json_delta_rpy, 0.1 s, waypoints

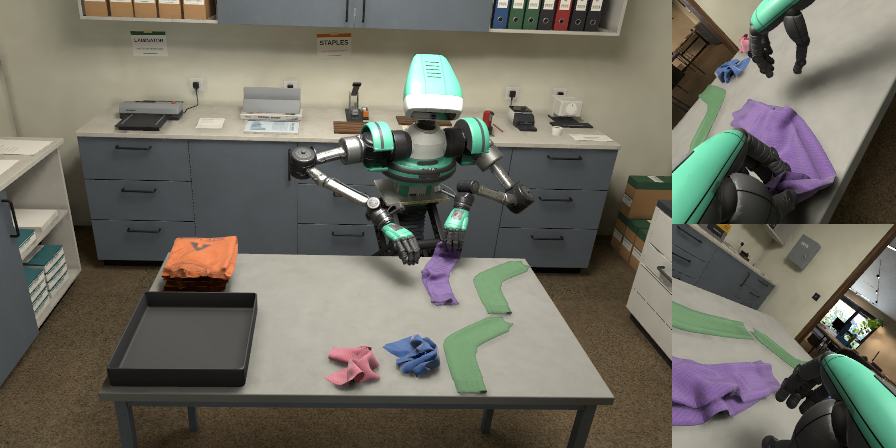R 526 -228 71, 40 17 -90, 84 33 44, 36, tips 15 21 125, 21 72 126, 4 73 125, -13 73 121, -28 76 109. L 433 -41 57, 1 -2 -100, -74 68 -2, 0, tips 16 -44 122, 21 -58 125, 4 -54 124, -13 -51 122, -27 -54 109. Base. Camera 2065 -936 1012, -86 25 -44, 26 96 3

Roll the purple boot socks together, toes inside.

{"right": {"position": {"x": -0.8, "y": -4.0, "z": -3.1}, "rotation": {"roll": 0.6, "pitch": -2.1, "yaw": 1.0}, "thumb": {"thumb_x": 0.0, "thumb_y": -0.2, "thumb_z": 0.2}, "index": {"index_x": 0.0, "index_y": -1.1, "index_z": -0.6}, "middle": {"middle_x": 0.0, "middle_y": -1.0, "middle_z": 0.0}, "ring": {"ring_x": 0.0, "ring_y": -0.9, "ring_z": 0.0}, "little": {"little_x": 0.1, "little_y": -0.7, "little_z": 0.0}}, "left": {"position": {"x": 5.0, "y": -3.9, "z": -0.3}, "rotation": {"roll": 4.4, "pitch": 4.8, "yaw": 0.2}, "thumb": {"thumb_x": 2.7, "thumb_y": -22.4, "thumb_z": -11.3}, "index": {"index_x": -1.4, "index_y": 16.4, "index_z": -6.5}, "middle": {"middle_x": 0.8, "middle_y": 6.2, "middle_z": -3.2}}, "base": {"forward": 0.4, "left": 0.1, "turn_left": 0.0}}
